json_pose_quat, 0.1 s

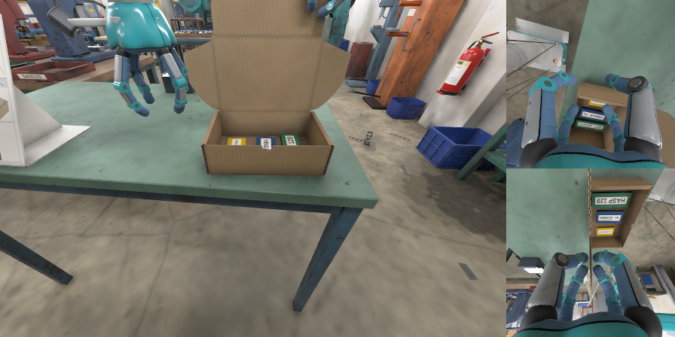R 620 -119 275, -3 42 -91, -69 65 32, 15, tips 0 -14 123, 14 0 124, 0 14 124, -15 0 123. L 480 154 151, 0 1 -100, 52 85 0, 59, tips 0 36 123, 36 0 123, 0 -36 123, -36 0 123. Base. Head 0 40. Camera 162 0 268, 77 0 -64, 0 -100 0
{"right": {"position": [0.620, -0.119, 0.275], "rotation": [0.067, -0.363, 0.907, 0.203], "gripper": 0.015, "thumb": [0.000, -0.014, 0.123], "index": [0.014, 0.000, 0.124], "middle": [0.000, 0.014, 0.124], "ring": [-0.015, 0.000, 0.123]}, "left": {"position": [0.480, 0.154, 0.151], "rotation": [0.001, -0.271, -0.963, -0.003], "gripper": 0.059, "thumb": [0.000, 0.036, 0.123], "index": [0.036, 0.000, 0.123], "middle": [0.000, -0.036, 0.123], "ring": [-0.036, 0.000, 0.123]}, "base": [0.000, 0.000, 0.000], "head": [-0.001, 0.697]}

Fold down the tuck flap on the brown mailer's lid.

{"right": {"gripper": 0.006, "thumb": [0.000, -0.009, 0.123], "index": [0.008, 0.000, 0.124], "middle": [0.000, 0.008, 0.124], "ring": [-0.009, 0.000, 0.123]}, "base": [0.000, 0.000, 0.001]}
